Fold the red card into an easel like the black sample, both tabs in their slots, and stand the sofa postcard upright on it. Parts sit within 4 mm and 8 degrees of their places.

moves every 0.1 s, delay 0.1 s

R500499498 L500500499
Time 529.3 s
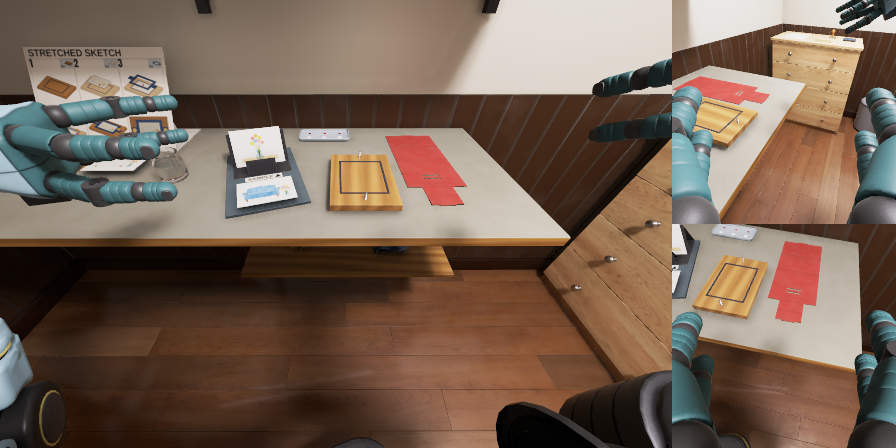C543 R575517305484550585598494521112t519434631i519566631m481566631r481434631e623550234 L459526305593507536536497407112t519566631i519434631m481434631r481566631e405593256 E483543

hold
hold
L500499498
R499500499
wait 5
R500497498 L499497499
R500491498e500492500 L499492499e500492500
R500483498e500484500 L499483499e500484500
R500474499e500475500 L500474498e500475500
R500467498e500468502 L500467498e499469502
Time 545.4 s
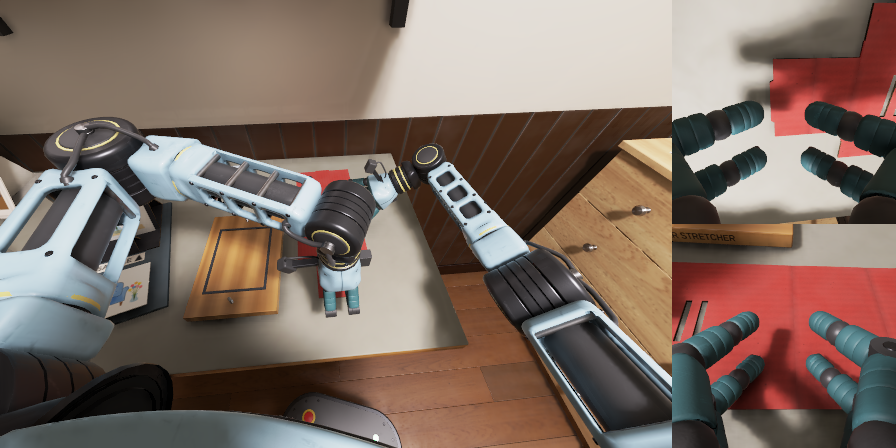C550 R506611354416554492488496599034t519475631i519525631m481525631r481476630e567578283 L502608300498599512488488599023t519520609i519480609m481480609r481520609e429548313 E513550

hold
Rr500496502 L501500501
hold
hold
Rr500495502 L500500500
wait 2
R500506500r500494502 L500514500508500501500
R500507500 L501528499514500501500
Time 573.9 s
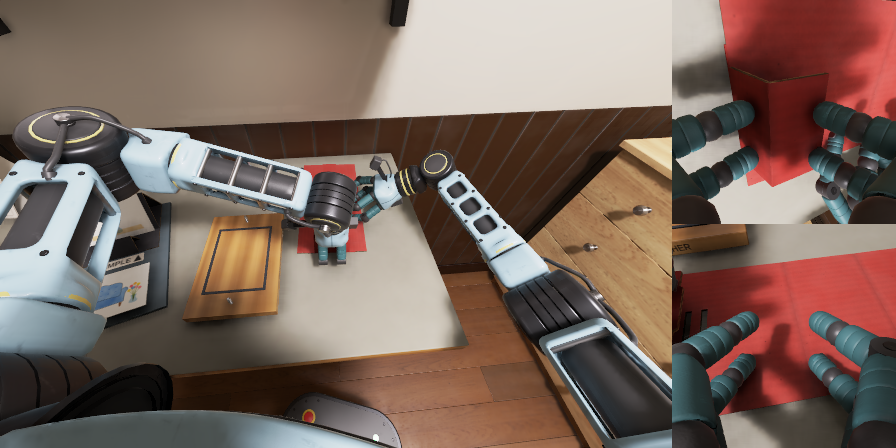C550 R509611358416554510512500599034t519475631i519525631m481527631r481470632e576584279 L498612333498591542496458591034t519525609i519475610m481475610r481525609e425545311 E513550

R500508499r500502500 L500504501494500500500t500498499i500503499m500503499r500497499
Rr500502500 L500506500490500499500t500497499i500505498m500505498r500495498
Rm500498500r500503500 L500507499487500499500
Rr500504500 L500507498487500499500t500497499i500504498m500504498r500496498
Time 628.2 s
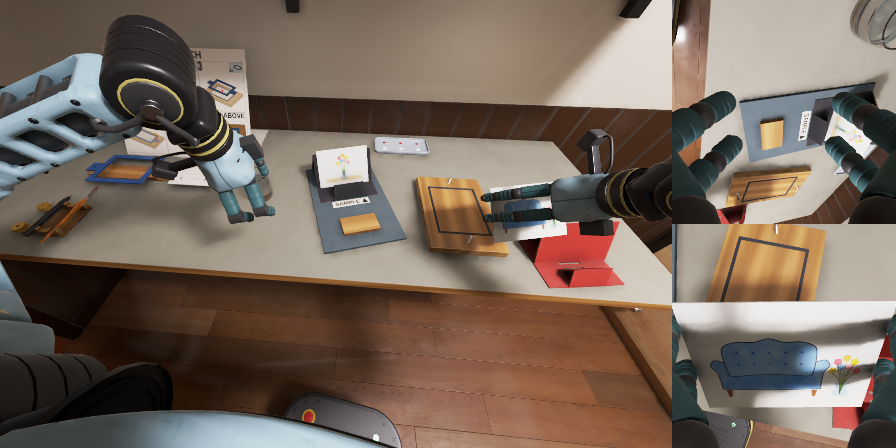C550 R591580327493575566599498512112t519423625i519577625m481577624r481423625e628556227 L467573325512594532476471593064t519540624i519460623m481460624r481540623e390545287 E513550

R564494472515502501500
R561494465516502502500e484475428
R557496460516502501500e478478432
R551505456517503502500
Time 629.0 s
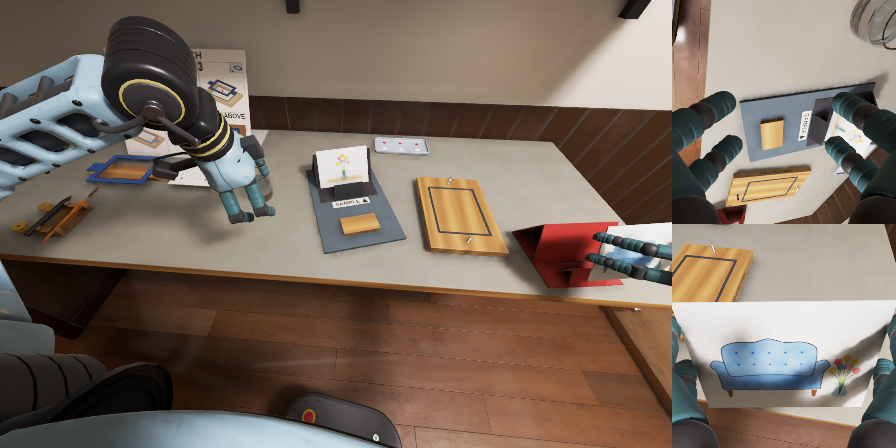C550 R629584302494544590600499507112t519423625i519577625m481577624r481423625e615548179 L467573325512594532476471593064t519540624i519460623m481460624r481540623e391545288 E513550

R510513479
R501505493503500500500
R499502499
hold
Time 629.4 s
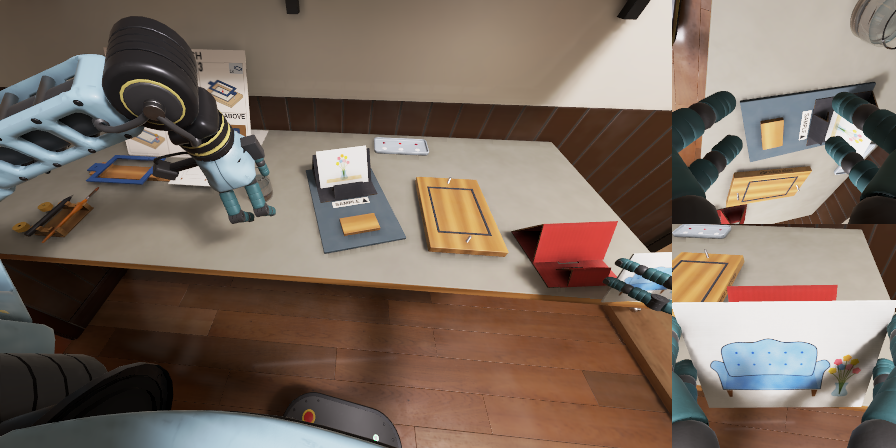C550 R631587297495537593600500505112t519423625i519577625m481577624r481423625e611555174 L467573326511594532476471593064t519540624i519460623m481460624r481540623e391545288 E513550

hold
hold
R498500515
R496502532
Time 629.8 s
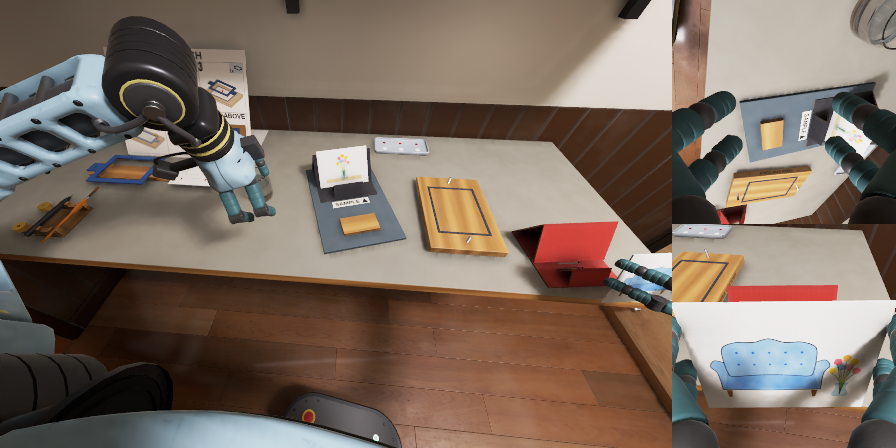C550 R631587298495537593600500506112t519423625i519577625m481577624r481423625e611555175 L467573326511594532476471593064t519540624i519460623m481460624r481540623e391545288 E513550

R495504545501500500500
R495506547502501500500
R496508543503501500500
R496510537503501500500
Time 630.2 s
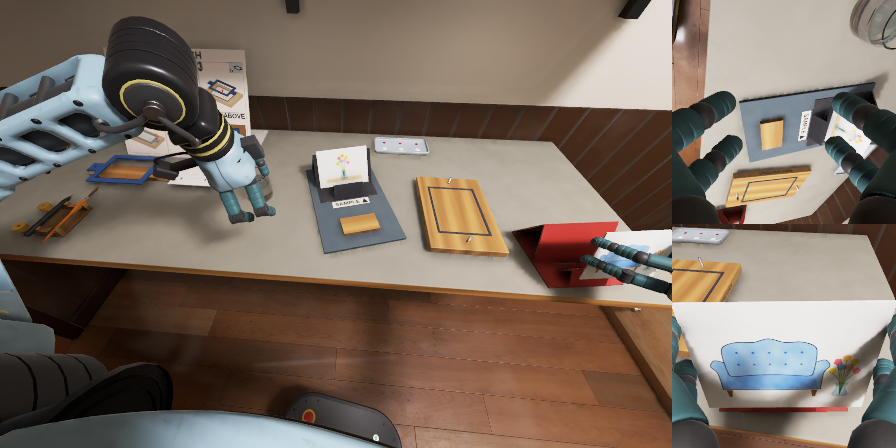C550 R630589312495536593600500505112t519423625i519577625m481577624r481423625e620552187 L467573325511594532476471593064t519540624i519460623m481460624r481540623e390545288 E513550

R497514528503500500500
R498517521503500500500
R499519515503500500500
R499520511
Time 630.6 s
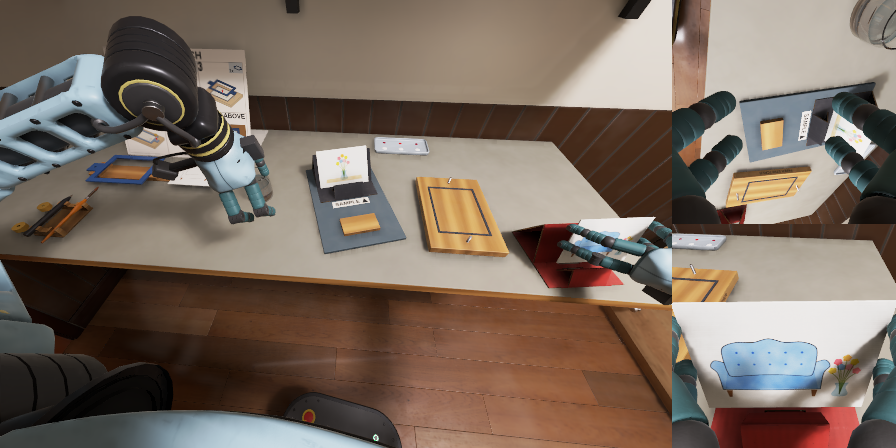C550 R630594320495533594600500506112t519423625i519577625m481577624r481423625e624555195 L467573325511594532476471593064t519540624i519460623m481460624r481540623e390545288 E513550

R499518508502500500500
R499516506
R499513505
R499510503
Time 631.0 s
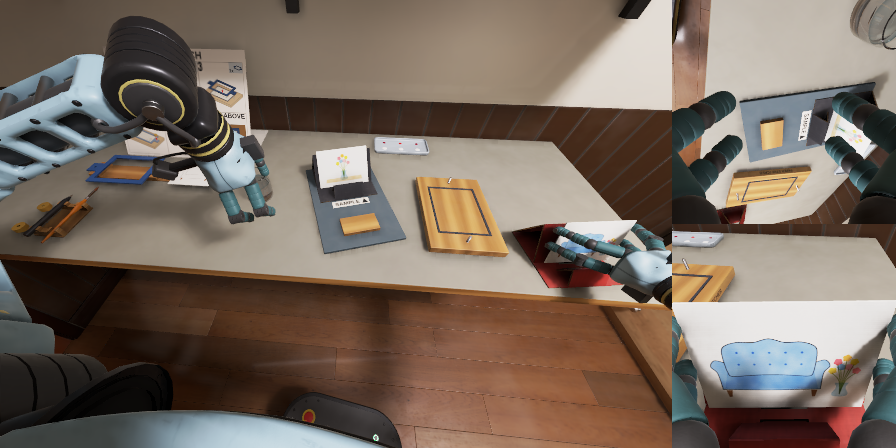C550 R629600323495531595600500506112t519423625i519577625m481577624r481423625e624560198 L467573325511594532476471593064t519540624i519460623m481460624r481540623e390545288 E513550

R499507501
R500504500r500502501
Rt500501500i500499500m500499500r500501500
Rt500499499i500501499m500501499r500499499
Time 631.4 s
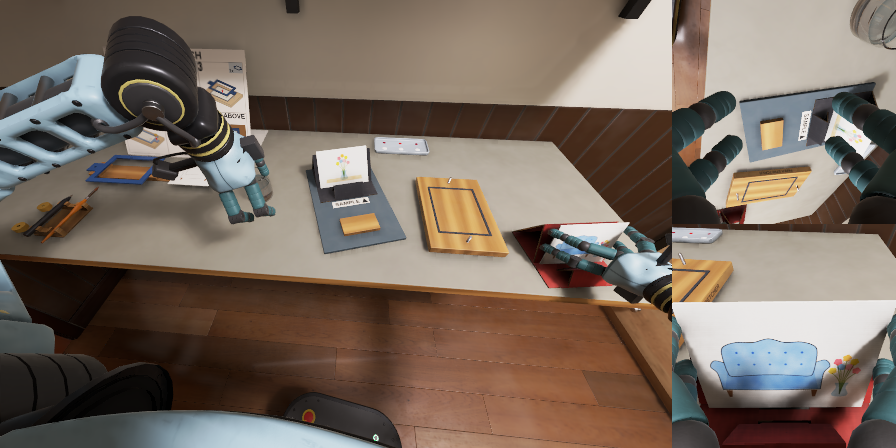C550 R630602324495531595600500506112t519423625i519577624m481577624r481422625e624562199 L467573325511594532476471593064t519540624i519460623m481460624r481540623e390545288 E513550

Rt500497498i500503498m500503498r500497498
Rt500495496i500505496m500505496r500495496
Rt500492495i500507495m500507495r500492494
Rt500495497i500505497m500505497r500494496
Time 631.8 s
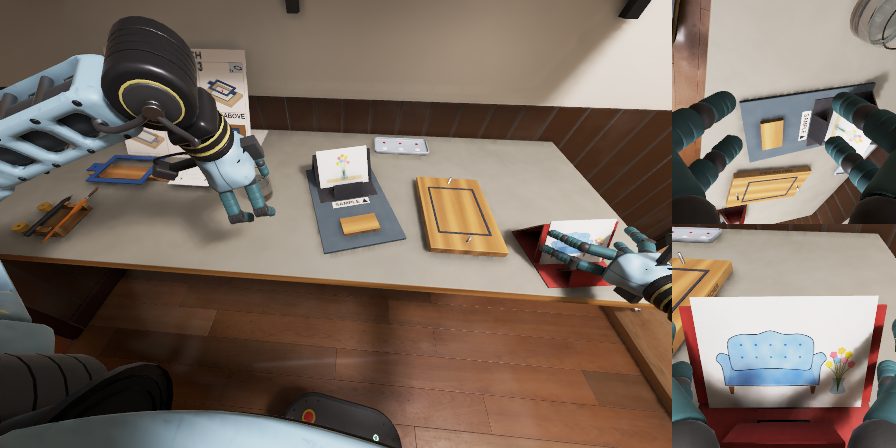C550 R630602324495531595600500506112t519417621i519582621m481582621r481418621e625562199 L467573325511594532476471593064t519540624i519460623m481460624r481540623e390545288 E513550

Rr500497498
R499498498t500494497i500507496m500507496r500493496
R499495492t500494496i500507496m500507496r500493496
R500491484m500505496
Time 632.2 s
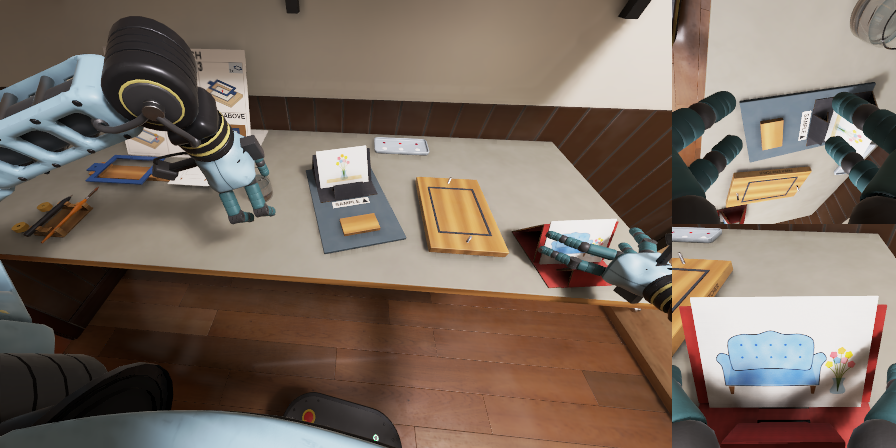C550 R629601323495531595600500506112t519410617i519589617m481589617r481410617e624562198 L467573325511594532476471593064t519540624i519460623m481460624r481540623e390545288 E513550

R500487476i500502498
R500483472t500499499m500501499
R501478468
R501473465
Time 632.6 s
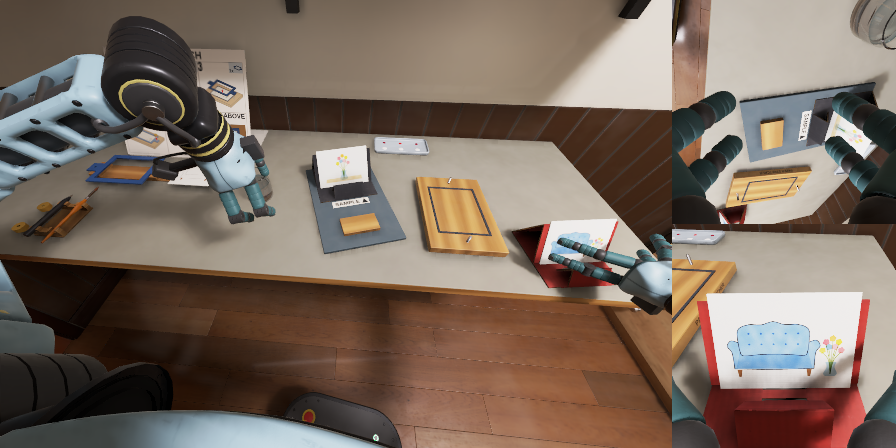C550 R630597315495531595600500505112t519408615i519591616m481591615r481408615e621560190 L467573325511594532476471593064t519540624i519460623m481460624r481540623e390545288 E513550

R501470462i500501499
R501468461
R501468460
R501469463
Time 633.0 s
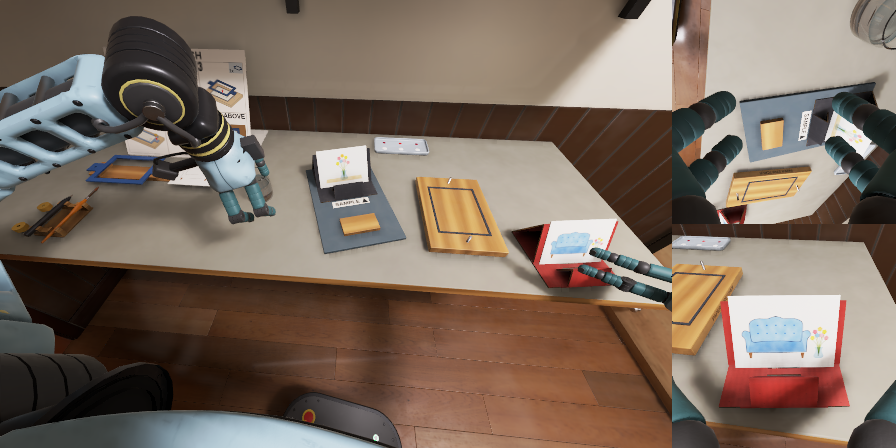C550 R631587303495531595600500505112t519408615i519590616m481592615r481408615e614558178 L467573325511594532476471593064t519540624i519460623m481460624r481540623e391545288 E513550

R500478473
R499487485
hold
hold
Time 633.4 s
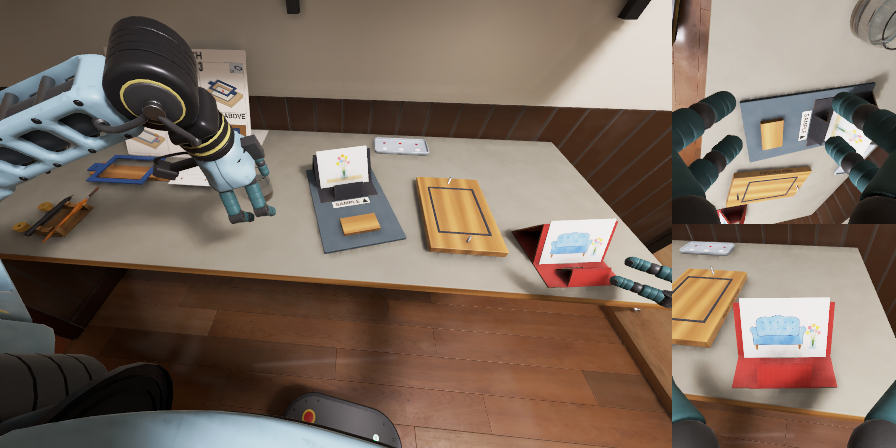C550 R631582297495531595600500505112t519408615i519590616m481592615r481408615e609558172 L467573326511594532476471593064t519540624i519460623m481460624r481540623e391545288 E513550

hold
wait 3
R498499500
hold
hold
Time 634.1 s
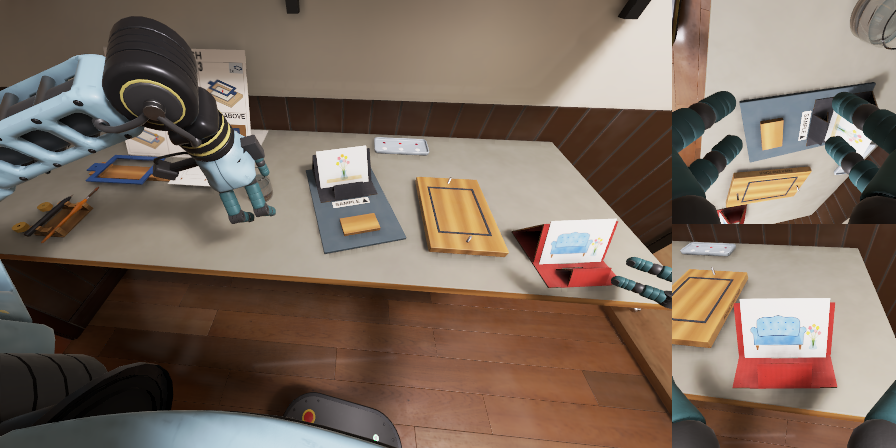C550 R631582297495531595600500506112t519408615i519590616m481592615r481408615e609558172 L467573326511594532476471593064t519540624i519460623m481460624r481540623e391545288 E513550

hold
hold
hold
hold
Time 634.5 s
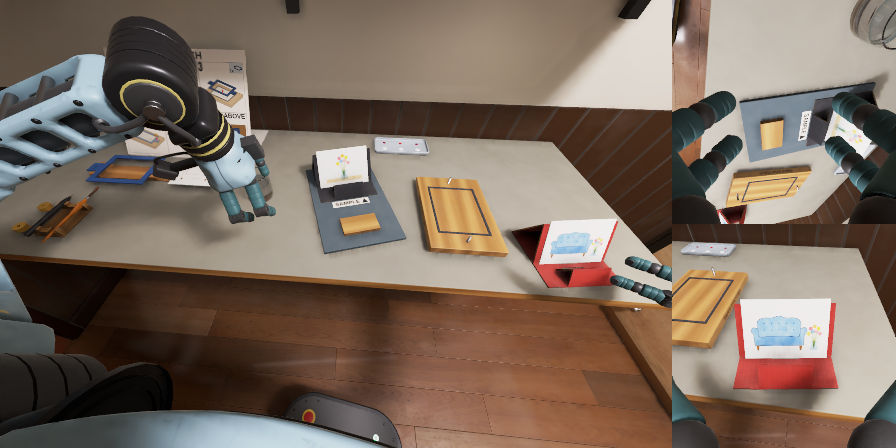C550 R631581297495531595600500506112t519408615i519590616m481592615r481408615e609558172 L467573326511594532476471593064t519540624i519460623m481460624r481540623e391545288 E513550

hold
hold
hold
hold
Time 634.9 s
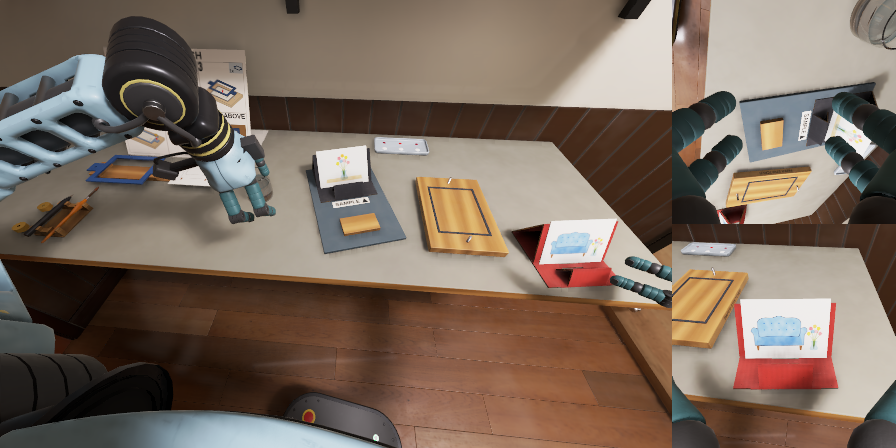C550 R631582297495531595600500506112t519408615i519590616m481592615r481408615e609558172 L467573326511594532476471593064t519540624i519460623m481460624r481540623e391545288 E513550

done
